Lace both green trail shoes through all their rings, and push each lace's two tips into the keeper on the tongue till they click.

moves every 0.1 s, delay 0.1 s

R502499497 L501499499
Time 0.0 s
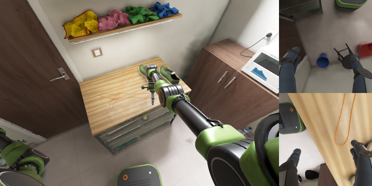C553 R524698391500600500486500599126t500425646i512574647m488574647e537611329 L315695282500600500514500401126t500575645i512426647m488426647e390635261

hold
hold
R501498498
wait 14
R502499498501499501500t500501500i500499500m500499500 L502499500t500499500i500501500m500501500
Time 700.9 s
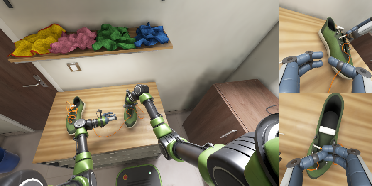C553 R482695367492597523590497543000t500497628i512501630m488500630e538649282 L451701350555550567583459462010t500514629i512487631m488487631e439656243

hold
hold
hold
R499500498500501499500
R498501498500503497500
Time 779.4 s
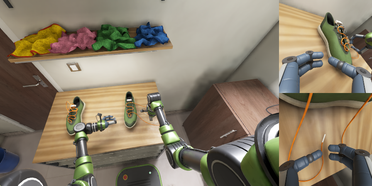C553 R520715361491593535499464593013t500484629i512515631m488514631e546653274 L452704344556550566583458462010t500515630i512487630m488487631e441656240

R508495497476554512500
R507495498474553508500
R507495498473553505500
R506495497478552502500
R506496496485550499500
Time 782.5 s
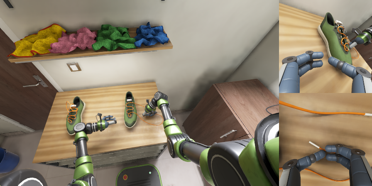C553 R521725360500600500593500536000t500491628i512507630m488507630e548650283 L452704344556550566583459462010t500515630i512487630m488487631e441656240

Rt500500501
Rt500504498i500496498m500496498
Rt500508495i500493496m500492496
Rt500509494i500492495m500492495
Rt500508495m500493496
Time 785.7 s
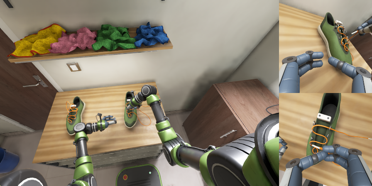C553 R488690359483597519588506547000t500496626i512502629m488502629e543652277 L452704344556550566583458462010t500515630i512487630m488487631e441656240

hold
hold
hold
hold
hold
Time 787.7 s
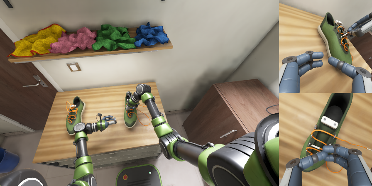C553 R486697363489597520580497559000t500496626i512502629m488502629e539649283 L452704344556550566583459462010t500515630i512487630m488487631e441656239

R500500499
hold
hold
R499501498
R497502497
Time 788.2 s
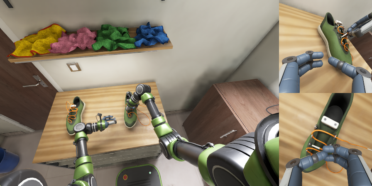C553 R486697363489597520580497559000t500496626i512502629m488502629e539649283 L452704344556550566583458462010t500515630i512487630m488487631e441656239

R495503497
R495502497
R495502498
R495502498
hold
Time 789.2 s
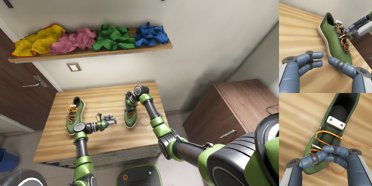C553 R483698362489597520580497559000t500496627i512502629m488502629e538649283 L452704344556550566583458462010t500515630i512487630m488487631e441656240

Ri500497499
Rt500504498i500496498m500496498
Rt500505497i500495497m500495497
Rt500506496i500494497m500494497
Rt500507495i500493496m500494496
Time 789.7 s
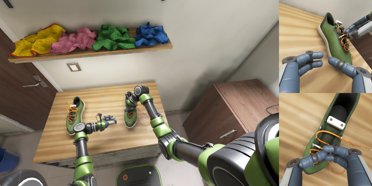C553 R483698362489597520580497559000t500496628i512502630m488502630e538649283 L452704344556550566583458462010t500515630i512487630m488487631e441656240

R500501499500500499500t500509494i500492495m500493495
R498501498500501498500m500493495
R497502497500503497500
R496502496500504497500
R497502496501505496500
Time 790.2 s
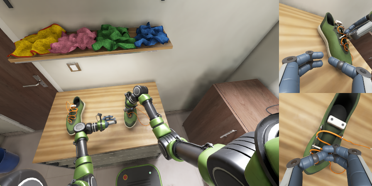C553 R482699362492598520581495558000t500497627i512502629m488501629e538649283 L452704344556550566583459462010t500515630i512487630m488487631e441656240

R497502497501506496500
R497501497501506495500
R496501497501506495500
R494502496501506495500
R493503496501506495500
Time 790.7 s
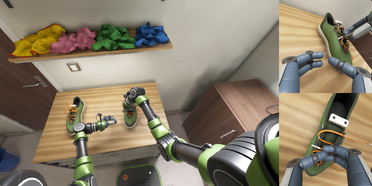C553 R481700361500598521585489551000t500497627i512502629m488501629e536649281 L452704344556550566583458462010t500515630i512487630m488487631e441656239

R493503496501505496500
hold
R498500498
hold
hold
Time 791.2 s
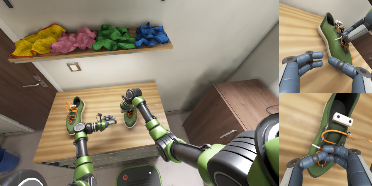C553 R479701360506597522587484547000t500497627i512502629m488501629e535649281 L452704344556550566583458462010t500515630i512487630m488487631e441656240

hold
hold
hold
hold
Ri500493496
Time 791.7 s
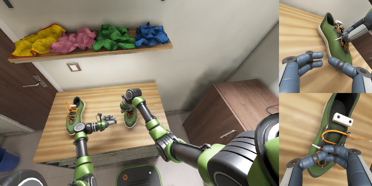C553 R479701360505597522587485547000t500497627i512502629m488501629e535649281 L452704344556550566583458462010t500515630i512487630m488487631e441656239

R502499499t500503498i500498498m500498498
Rt500496501i500504500m500505500
R503497498t500492502i500508501m500508501 L501499500
R503493498t500492502m500507501 L504497504497503503500
R504489498t500495502 L508495508494507506500
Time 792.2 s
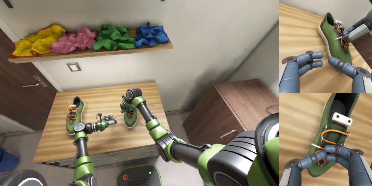C553 R479700360505597522587485547000t500492628i512507630m488507630e535649281 L452704344556550566583458462010t500515630i512487630m488487631e441656240

R508485499 L513492515490512509500
R514483500 L517490520487516511500
R521483502 L519489524484520511500
R527486504 L520489525483522510500
R522490503 L521490524482522507500
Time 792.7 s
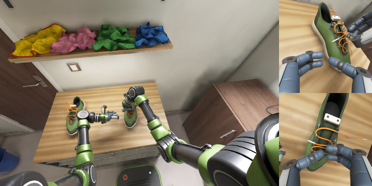C553 R484695360505597522587485547004t500489630i512510631m488510631e536650280 L457701351560566546579462452010t500515630i512487630m488487631e438654251

L521491521483521504500
L523495516486517502500
R502499499 L523498510489511500500
L517500505
L510500501
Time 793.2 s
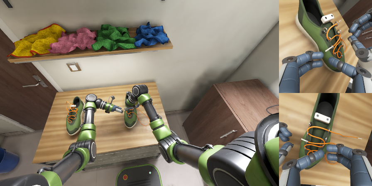C553 R488693360505597522587485547004t500489630i512510631m488510631e538650279 L466700357564575516568454443010t500515630i512487630m488487631e435647274

L504499499499501500500
hold
hold
hold
R507499500503501505500t500497500i500503500m500504500 L503502500501498501500
R516499500506501512500 L506505500502495502500
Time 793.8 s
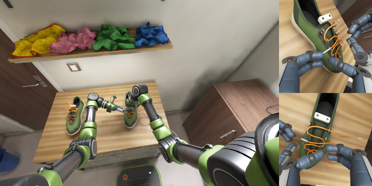C553 R488693361505597522587485547004t500489630i512510631m488510631e538650280 L468700358564575514567453443010t500515630i512487630m488487631e435645277

R529499500511501522500m500503500 L508507500503494502500
R539500499515500531500 L509507500503493502500
R544504495518500538500 L508506500502494502500
R545510492520500542500 L507506501
R540517488520501543500 L505506501501498501500
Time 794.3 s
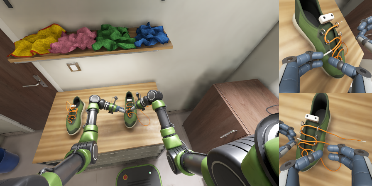C553 R498693361476590535589505546010t500486630i512513631m488513631e548655266 L470702358561577520572456447010t500515630i512487630m488487631e437647273

R534522485519501540500 L504506501
R526521486516501534500
R519517488512501526500
R512510493508501516500
R506504496
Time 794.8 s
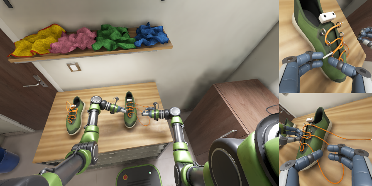C553 R510700357437556553577538551010t500486630i512513631m488513631e552656252 L471704359560577522574457447010t500514629i512487630m488487631e437648273

hold
hold
hold
hold
Lt500495500i500505500m500506499
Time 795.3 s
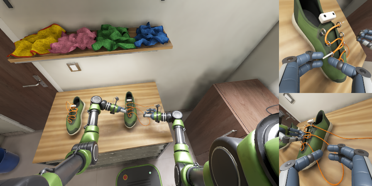C553 R512701356433550556575542552010t500486630i512513631m488513631e552656252 L471704359560577522574457447009t500514629i512487630m488487631e437648273

hold
Lt500495500i500505500m500505500
Lt500495500i500505500m500505500
Lt500495500i500505500m500505500
Lt500495500i500505500m500505500
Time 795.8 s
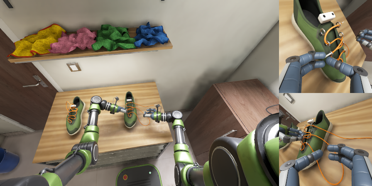C553 R512701356433550556575542552010t500486630i512513631m488513631e552656252 L471704359560577522574457447000t500509629i512493631m488493631e437648273

Lt500495500i500505500m500505500
Lt500495500i500501500
R500500499 Lt500499499i500502498m500502499
Lt500495496i500505496m500504496
Lt500492493i500508494m500507494
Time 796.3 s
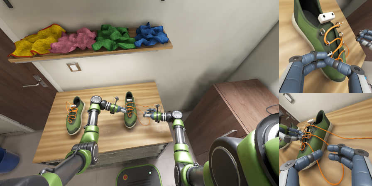C553 R512701356433550556575542552010t500486630i512513631m488513631e552656252 L471704359560577522574457447000t500505630i512495632m488497632e437648274

Lt500491494m500507495
hold
Lt500495497i500505497m500504498
L498499498t500498499i500503498m500501499
L494498498
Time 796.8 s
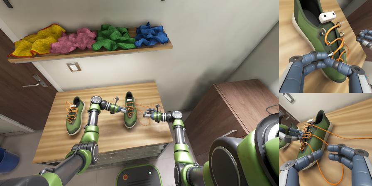C553 R512701356434550556575542552010t500486630i512513631m488513631e552656252 L471704359560577522574457447000t500504628i512496631m488498630e437648273

L487496496501500501500
L480494494503499502500
L476493491504498502500
L474493490504498503500t500498499i500503498
L479494491504498502500
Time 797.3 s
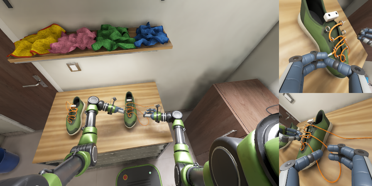C553 R512701356433550556575542552010t500486630i512513631m488513631e552656251 L466703358559577524575460447000t500505628i512496631m488497630e436649270

L487497494
hold
L498499499
hold
hold
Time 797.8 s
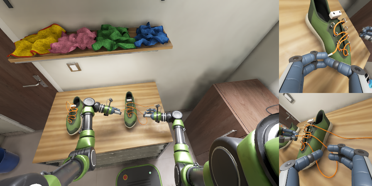C553 R512701356433550556575542552010t500486630i512513631m488513631e552656252 L461702356557577528576463447000t500505628i512496631m488497630e435650267

hold
hold
L491500493500500504500
L481501486499498508500
L465502475500496514500
L453502466502494519500
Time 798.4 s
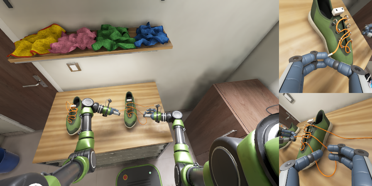C553 R512701356433550556575542552010t500486630i512513631m488513631e552656251 L457702354553580528579467448000t500505628i512496631m488497630e435651265

L441503457504492525500
L434503452505491528500
L431504450505491529500
L429504450503491529500
L428505450501491527500
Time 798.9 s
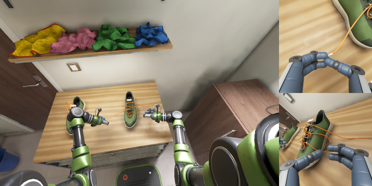C553 R512701356433550556575542552010t500486630i512513631m488513631e552656252 L431704337519591537590499457000t500505628i512496631m488497630e438655247

L428505450499491526500
L427505450498491524500
L428505451496492523500
L431505453494493520500
L436505456493493518500
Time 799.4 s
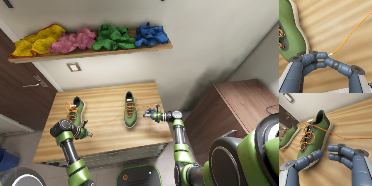C553 R512701356433550556575542552010t500486630i512513631m488513631e552656252 L401706318483592536590529467000t500505628i512496631m488497630e444656233

L448504464495494516500
L461503473497496514500
L480502487497504510500
L496503500495512507500
L511504513492524507500
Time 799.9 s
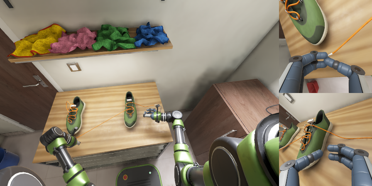C553 R512701356434550556575542552010t500486630i512513631m488513631e552656252 L384708306465589530584544468000t500505628i512496631m488497630e446656231

L521505522491534509500
L528506528490543512500
L531507531488548513500
L533507533487550514500
L534507534485551514500
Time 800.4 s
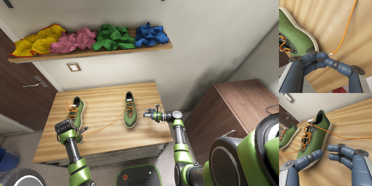C553 R512701356434550556575542552010t500486630i512513631m488513631e552656252 L393710316469588535548546426000t500505628i512496631m488497630e444656234

L534506534484551513500
L533506534482551512500
L533506534479551510500
L532506534476551508500
L532506534473550505500
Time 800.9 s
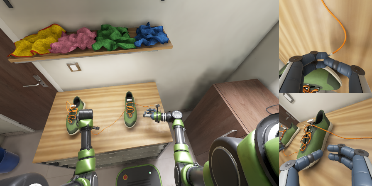C553 R512701356434550556575542552010t500486630i512513631m488513631e552656252 L406714330479592532478527406000t500505628i512496631m488497630e441656243

L531506534471549503500
L532505533473549500500
L535505532475550498500
L539506531481551496500
L544507530486552494500
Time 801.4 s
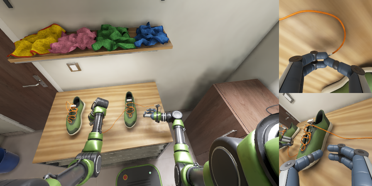C553 R512701356434550556575542552010t500486630i512513631m488513631e552656252 L420717343490599506420496440000t500505628i512496631m488497630e441652263

L551508529491551494500
L556509527495550495500
L555509524499543496500
L549510520501534497500
L537511515502522498500
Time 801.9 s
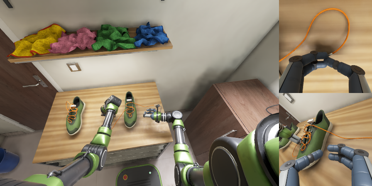C553 R512701356434550556575542552010t500486630i512513631m488513631e552656252 L440720355498600498400498504000t500505628i512496631m488497630e447649271

L525512510
L514509505
hold
L502501500500500499500
L500500499500500499500
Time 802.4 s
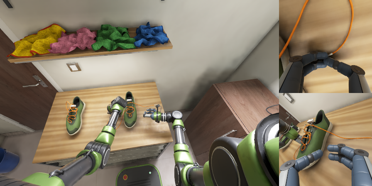C553 R512701356433550556575542552010t500486630i512513631m488513631e552656251 L449724358499600500402499518000t500505628i512496631m488497630e450648273

L500499499
hold
Lt500499499i500502498m500501499
Lt500504500i500497499m500496500
Lt500509501i500491500m500490501
Lt500510502i500490500m500489501
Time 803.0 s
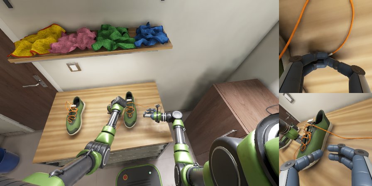C553 R512701356433550556575542552010t500486630i512513631m488513631e552656252 L449724358500600500402500518000t500505628i512496630m488496630e450648273

Li500492500
Li500496500
Lt500502500
hold
hold
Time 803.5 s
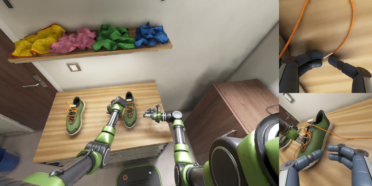C553 R512701356433550556575542552010t500486630i512513631m488513631e552656252 L449724358500600500402500518012t500515630i512486630m488486631e450648273

hold
L500496499
L500490499
L499486498500496501500
L498485498500488502500
L497487497501477503500
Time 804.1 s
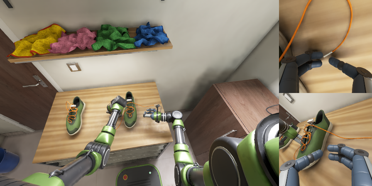C553 R512701356433550556575542552010t500486630i512513631m488513631e552656252 L449722358500600500401500517013t500516630i512486630m488486631e450648272

L496489496502467503500
L495492495504458503500
L493493494507451503500
L493494493511446500500
L492495492517445496500
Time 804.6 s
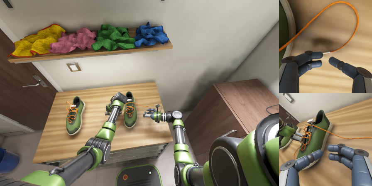C553 R512701356433550556575542552010t500486630i512513631m488513631e552656252 L447718357495600503404496471013t500516630i512486630m488486631e451645277

L491496491521446492500
L491496491523447487500
L491496491522447484500
L491496492518446482500
L491496493513445481500
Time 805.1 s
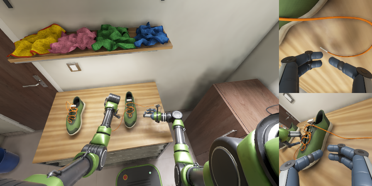C553 R512701356433550556575542552010t500486630i512513631m488513631e552656252 L445716355497596527451522416013t500516630i512486630m488486631e446649269

L492495493507445480500
L492495494502444479500
L492495494496444479500
L492495495491445480500
L492495495485446481500
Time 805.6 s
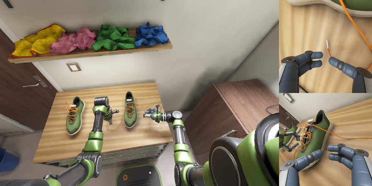C553 R512701356433550556575542552010t500486630i512513631m488513631e552656252 L441715353497594535531534411013t500516630i512486630m488486631e441652263

L492495495481446483500
L493495495479446486500
L493495496481448490500
L494495495485450494500
L495496495490456498500
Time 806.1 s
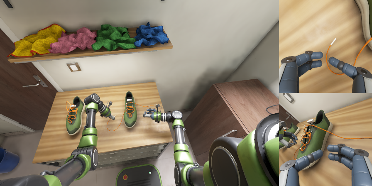C553 R512701356434550556575542552010t500486630i512513631m488513631e552656252 L438713351501600510589504455013t500516630i512486630m488486631e437650268

L497496495494465500500
L498498496497476500500
hold
hold
hold
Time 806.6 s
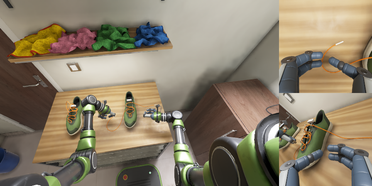C553 R512701356433550556575542552010t500486630i512513631m488513631e552656252 L437712350500600500600500500013t500516630i512486630m488486631e436651265

hold
L500499499
L501500499500499501500t500499500m500501500
L505506501500494501500t500497498i500502499m500503498
L510513504500487500500t500497500i500502500m500502500
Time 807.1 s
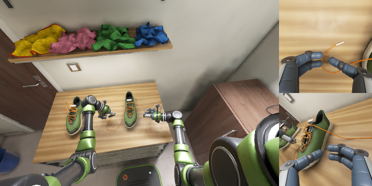C553 R512701356433550556575542552010t500486630i512513631m488513631e552656252 L437712350500600500600500502012t500515630i512486630m488486631e437651265

L514520506500481500500t500496498i500503499m500503499
L516524507500479500500t500499501i500501501m500501501
L513523505500483500500t500498499i500502499m500502499
L509520503501489500500t500501501i500500501m500500501
L504516501501494500500m500499500
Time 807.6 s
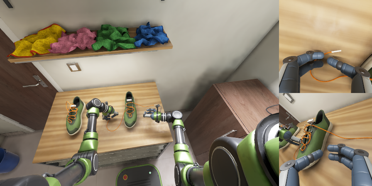C553 R512701356434550556575542552010t500486630i512513631m488513631e552656252 L442721352500600499597501525006t500512629i512489630m488489630e438651264

L502513499
L501509499
hold
hold
L499502499
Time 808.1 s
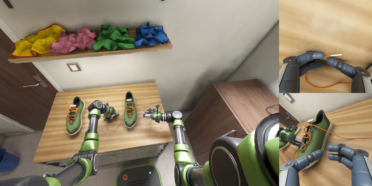C553 R512701356433550556575542552010t500486630i512513631m488513631e552656252 L443725353500600500596500529007t500512628i512488631m488488630e438651264

Lt500502502
hold
Lt500497502i500505500m500505500
Lt500497501
Lt500496501i500505500m500505500
Lt500496501i500505500m500505500
Li500505500m500505500
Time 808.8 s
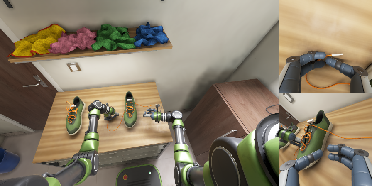C553 R512701356433550556575542552010t500486630i512513631m488513631e552656252 L443725353500600500596500529000t500509628i512492631m488492630e438651264

Lt500497501i500505500m500505500
Lt500496501i500505500m500505500
hold
Lt500499500i500501499m500501499
Lt500496497i500505497m500505497
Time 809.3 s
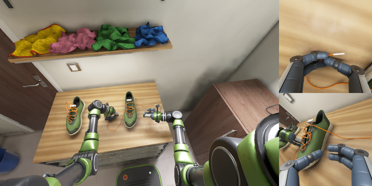C553 R512701356433550556575542552010t500486630i512513631m488513631e552656252 L442724353500600500596500529000t500505630i512497632m488497632e438651264

Lt500491494i500509495m500508495
Lt500488492i500511493m500511493
hold
Lt500490493
Lm500508495
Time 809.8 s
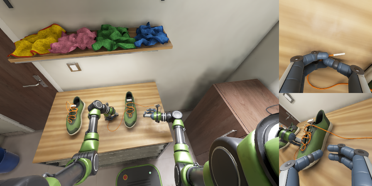C553 R512701356433550556575542552010t500486630i512513631m488513631e552656252 L442725353500600500596500529000t500503628i512498630m488499630e438651264

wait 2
L500497498
L500492498
L501482499501502500500
L501472500502504499500
L502457500503507499500
